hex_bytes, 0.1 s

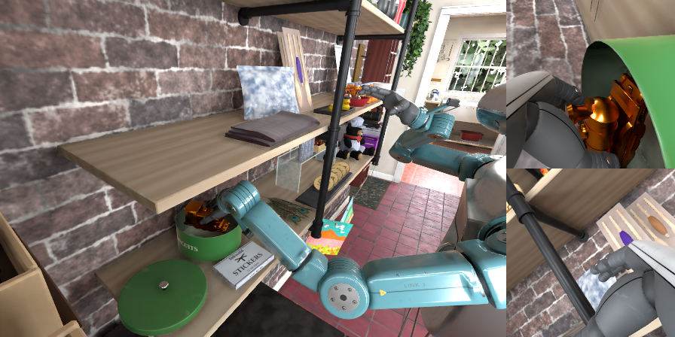R 359 92 732, -88 -7 -47, -40 -42 82, 96, tips 15 -12 123, 21 106 124, 4 106 125. L -123 431 635, -71 67 20, -23 4 -97, 46, tips 17 -17 125, 22 -77 125, 5 -77 126. Camera 524, 1 40 92, 100 -3 0

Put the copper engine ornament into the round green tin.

80080080080080080000080080080080080080080080080085280684F7E7827806ADE800800800800800800800800800
